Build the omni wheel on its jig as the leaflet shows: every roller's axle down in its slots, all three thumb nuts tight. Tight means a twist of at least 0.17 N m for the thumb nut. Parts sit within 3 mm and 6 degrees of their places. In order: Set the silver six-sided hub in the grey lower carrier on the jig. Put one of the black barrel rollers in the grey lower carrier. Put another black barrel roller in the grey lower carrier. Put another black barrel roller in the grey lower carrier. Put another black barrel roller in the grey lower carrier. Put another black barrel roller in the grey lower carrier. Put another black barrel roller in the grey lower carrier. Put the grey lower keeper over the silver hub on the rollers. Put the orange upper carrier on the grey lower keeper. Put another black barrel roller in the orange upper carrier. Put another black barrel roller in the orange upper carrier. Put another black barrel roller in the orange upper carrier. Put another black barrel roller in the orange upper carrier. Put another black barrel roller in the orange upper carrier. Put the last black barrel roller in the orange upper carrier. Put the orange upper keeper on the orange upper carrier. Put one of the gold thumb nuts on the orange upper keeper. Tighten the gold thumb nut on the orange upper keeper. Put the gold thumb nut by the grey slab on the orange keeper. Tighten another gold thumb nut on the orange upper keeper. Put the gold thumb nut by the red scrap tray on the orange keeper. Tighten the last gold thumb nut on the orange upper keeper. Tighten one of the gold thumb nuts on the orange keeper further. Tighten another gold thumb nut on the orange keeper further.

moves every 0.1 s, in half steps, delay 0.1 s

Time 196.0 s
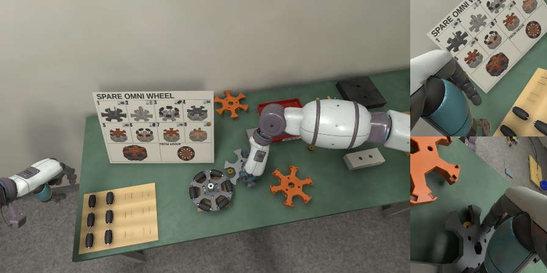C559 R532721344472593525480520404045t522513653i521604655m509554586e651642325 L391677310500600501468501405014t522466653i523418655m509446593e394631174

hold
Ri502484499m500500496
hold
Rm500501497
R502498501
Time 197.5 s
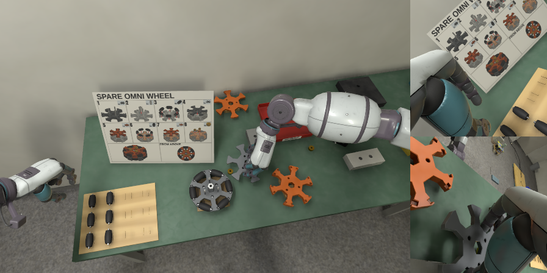C559 R534713346465592516479510403046t522513653i522604655m509555579e656642323 L391677310500600501468501405014t522466653i523418655m509446593e394631174

R480432483497502508500e500480500
R466430474496504507500e494472501
R446448462494506506500e476480509
R427470450495508504500e464490513
R420492443495510504500e458496514
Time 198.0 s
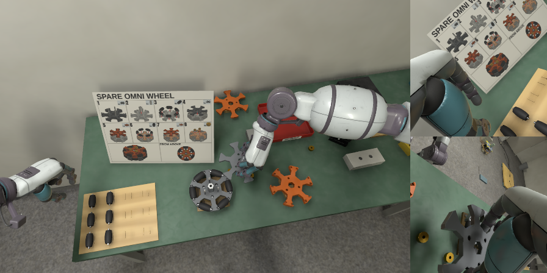C559 R522698337461591515475505403046t522513653i522604655m509555579e652637325 L391677310500600501468501405014t522466653i523418655m509446593e394631174

R420496443495512504500e453498515
R421502442495510504500e451498514
R425506446495510504500e447500514
R439506458496508502500e456500510
R461516471496506502500e470508507
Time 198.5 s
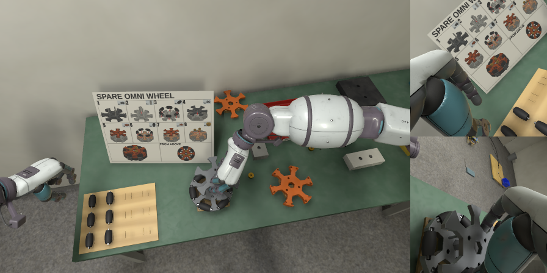C559 R502698323461591515466501406046t522513653i522604655m509555579e639636328 L391677310500600501468501405014t522466653i523418655m509446593e394631174

R480510487
hold
hold
hold
hold
